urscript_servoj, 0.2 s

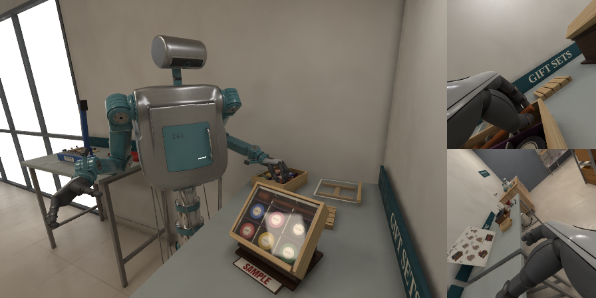R joints -34 3 34 142 32 -36 88, 349 -387 208, 90 41 -17, 35 -90 -27, 96, tips 15 -12 123, 21 106 124, 4 106 125. L joints -53 -2 30 127 103 -11 -69, 235 402 68, 61 3 -79, -73 -36 -57, 9, tips 15 -33 124, 22 -56 125, 5 -57 125. Torso joints 402. Base. Camera 1029 -245 499, -88 39 -26, 42 91 -5
servoj([-0.5959, 0.0571, 0.5870, 2.4739, 0.5586, -0.6286, 1.5417]) # right
rq_move(0) # right
set_thumb([0.015, -0.012, 0.123]) # right
set_index([0.021, 0.106, 0.124]) # right
set_middle([0.004, 0.106, 0.125]) # right
servoj([-0.9262, -0.0268, 0.5310, 2.2139, 1.7895, -0.1910, -1.1977]) # left
rq_move(232) # left
set_thumb([0.015, -0.033, 0.124]) # left
set_index([0.022, -0.056, 0.125]) # left
set_middle([0.005, -0.057, 0.125]) # left
set_torso([0.402])
set_base([0.000, 0.000, 0.0000])

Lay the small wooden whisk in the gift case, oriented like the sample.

servoj([-0.5955, 0.0568, 0.5880, 2.4774, 0.5579, -0.6320, 1.5432]) # right
servoj([-0.9296, -0.0240, 0.5208, 2.2104, 1.8049, -0.1734, -1.2431]) # left
rq_move(255) # left
set_thumb([0.017, -0.051, 0.118]) # left
set_index([0.021, -0.043, 0.120]) # left
set_middle([0.004, -0.052, 0.123]) # left
set_torso([0.401])
set_base([0.000, 0.000, 0.0001])
